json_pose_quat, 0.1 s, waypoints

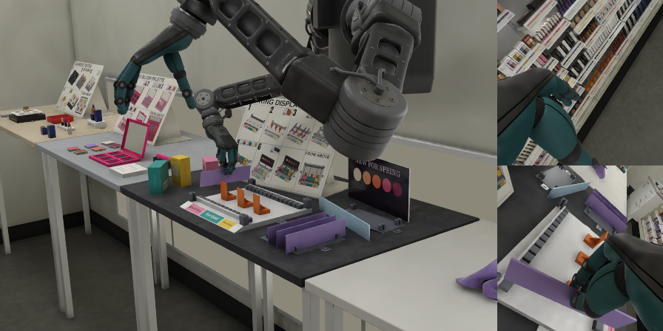R 308 -505 92, 7 4 -100, -48 88 0, 0, tips 15 39 124, 24 51 125, 6 54 124, -10 43 56. L 460 301 433, 0 0 -100, -100 0 0, 96, tips 15 12 123, 21 -106 124, 4 -106 125, -12 -107 122. Base. Camera 398 1477 617, -8 -97 -25, -100 9 -4
{"right": {"position": [0.308, -0.505, 0.092], "rotation": [0.037, -0.246, 0.968, 0.011], "gripper": 0.000, "thumb": [0.015, 0.039, 0.124], "index": [0.024, 0.051, 0.125], "middle": [0.006, 0.054, 0.124], "ring": [-0.010, 0.043, 0.056]}, "left": {"position": [0.460, 0.301, 0.433], "rotation": [0.000, -0.707, 0.707, 0.000], "gripper": 0.096, "thumb": [0.015, 0.012, 0.123], "index": [0.021, -0.106, 0.124], "middle": [0.004, -0.106, 0.125], "ring": [-0.012, -0.107, 0.122]}, "base": [0.000, 0.000, 0.000]}

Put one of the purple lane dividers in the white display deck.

{"right": {"position": [0.311, -0.503, 0.084], "rotation": [0.027, -0.220, 0.975, 0.031], "thumb": [0.017, 0.052, 0.119], "index": [0.022, 0.045, 0.123], "middle": [0.005, 0.049, 0.122]}}
